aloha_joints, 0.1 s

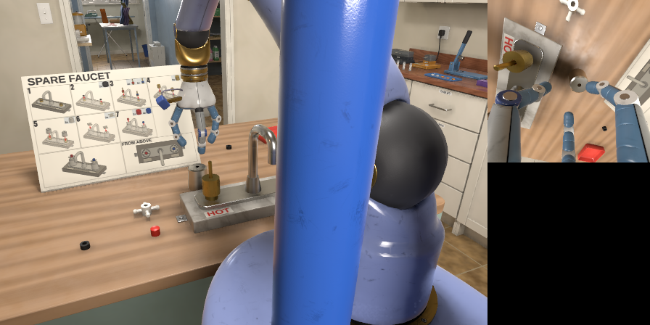R joints -19 41 -16 83 12 57 4, 592 77 974, 1 0 -100, 100 -6 1, 61, tips 0 -39 147, 34 19 147, -33 19 147. Torso joints 580. Base. Camera -218 254 1290, 86 -31 -41, -34 -94 -1
[-0.329, 0.718, -0.279, 1.455, 0.215, 0.987, 0.063, 0.43, 0.000, -0.039, 0.147, 0.034, 0.019, 0.147, -0.033, 0.019, 0.147, 0.580, 0.000, 0.000, 0.000]

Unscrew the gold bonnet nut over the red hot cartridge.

[-0.408, 0.656, -0.371, 1.544, 0.267, 0.980, 0.404, 0.43, 0.000, -0.038, 0.147, 0.033, 0.020, 0.147, -0.033, 0.019, 0.147, 0.580, 0.000, 0.000, 0.000]
